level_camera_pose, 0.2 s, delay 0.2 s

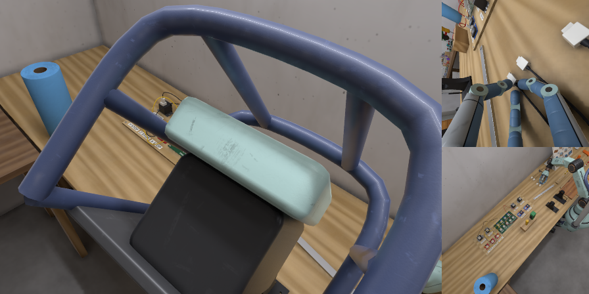R 486 801 373, -69 60 40, 52 80 -30, 12, tips 0 -14 146, 12 7 146, -12 7 146. Base. Camera 1679, 3 69 73, 100 -4 0
R621700343431560540552580470012t500500500i500500500m500500500 B500500500

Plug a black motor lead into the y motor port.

R621700343431560540552580470033t500491500i509506499m489507500
